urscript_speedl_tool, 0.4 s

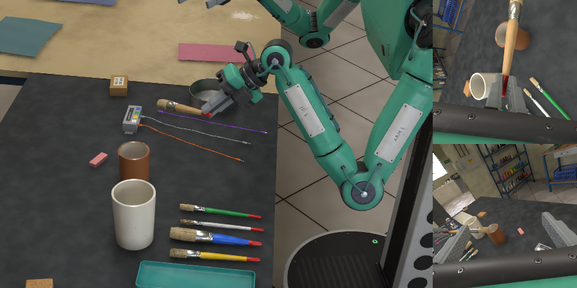R -17 823 1844, -70 14 -70, -67 23 71, 110. L 27 921 1444, -71 70 -4, 66 69 28, 8. Camera 2038, 3 58 82, 100 -5 0

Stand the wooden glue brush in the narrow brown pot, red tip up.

speedl(in_tool([0.000, 0.000, 0.000, 0.00, 0.00, 0.00]), a=5) # right
rq_move(0) # right
speedl(in_tool([0.043, -0.088, 0.029, 0.05, -0.02, 0.74]), a=5) # left
rq_move(252) # left
